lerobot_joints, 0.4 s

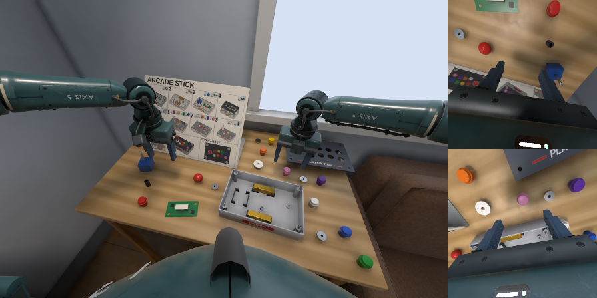R joints 94 42 -105 92 -88 77 70, 498 -209 92, 0 0 -100, -35 -94 0, 77. L joints 107 42 -118 97 -78 72 -139, 484 211 124, 0 -1 -100, 15 99 -1, 66. Torso joints 362. Base. Camera 112 2 514, 72 2 -69, 3 -100 0
{"right_j1.pos": 93.5, "right_j2.pos": 41.7, "right_j3.pos": -105.2, "right_j4.pos": 92.3, "right_j5.pos": -87.8, "right_j6.pos": 76.9, "right_j7.pos": 70.2, "right_grip.pos": 70, "left_j1.pos": 106.9, "left_j2.pos": 41.5, "left_j3.pos": -117.9, "left_j4.pos": 96.6, "left_j5.pos": -78.4, "left_j6.pos": 72.2, "left_j7.pos": -138.7, "left_grip.pos": 60, "t1.pos": 361.5, "forward.pos": 0.0, "left.pos": 0.0, "turn_left.pos": 0.0}

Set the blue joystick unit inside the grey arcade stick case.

{"right_j1.pos": 93.5, "right_j2.pos": 41.7, "right_j3.pos": -105.2, "right_j4.pos": 92.3, "right_j5.pos": -87.8, "right_j6.pos": 76.9, "right_j7.pos": 70.2, "right_grip.pos": 70, "left_j1.pos": 104.3, "left_j2.pos": 46.0, "left_j3.pos": -117.7, "left_j4.pos": 83.0, "left_j5.pos": -77.4, "left_j6.pos": 74.4, "left_j7.pos": -145.6, "left_grip.pos": 60, "t1.pos": 361.6, "forward.pos": -0.1, "left.pos": 0.1, "turn_left.pos": 0.0}
